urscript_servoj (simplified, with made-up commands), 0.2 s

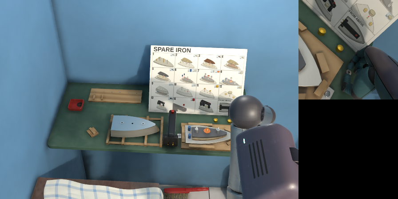R joints 35 25 -33 111 76 30 -89, 351 -400 847, 4 -3 -100, 82 -57 5, 3, tips 17 33 107, 18 59 108, 7 44 74, -10 40 66, -21 39 60. Torso joints 545. Base. Camera -202 623 2014, 56 -48 -67, -66 -75 0
servoj([0.6048, 0.4332, -0.5747, 1.9406, 1.3220, 0.5257, -1.5514])
rq_move(248)
set_thumb([0.017, 0.033, 0.107])
set_index([0.018, 0.059, 0.108])
set_middle([0.007, 0.044, 0.074])
set_ring([-0.010, 0.040, 0.066])
set_little([-0.021, 0.039, 0.060])
set_torso([0.545])
set_base([0.000, 0.000, 0.0000])

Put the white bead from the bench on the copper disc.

rq_move(253)
set_thumb([0.018, 0.035, 0.105])
set_index([0.019, 0.056, 0.106])
set_middle([0.007, 0.044, 0.071])
set_ring([-0.010, 0.040, 0.063])
set_little([-0.021, 0.039, 0.057])
